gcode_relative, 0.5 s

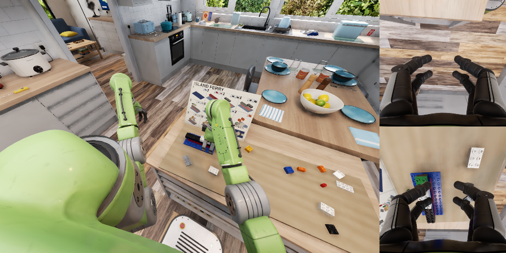R 483 117 109, 1 1 -100, -100 -4 -1, 44, tips 19 -30 147, 18 30 147, -18 30 146, -18 -30 146. L 405 529 146, 0 0 -100, -100 -4 0, 43, tips 18 30 146, 18 -29 146, -18 -30 146, -18 30 147. Base. Camera 103 40 682, 59 31 -75, 46 -89 0

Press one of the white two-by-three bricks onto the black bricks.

T1 G91 G1 X-65.8 Y-52.1 Z-29.8 A0.2 B0.0 C-2.7 S43.2
T2 G91 G1 X-0.3 Y-0.2 Z0.2 A0.0 B0.0 C0.0 S43.5
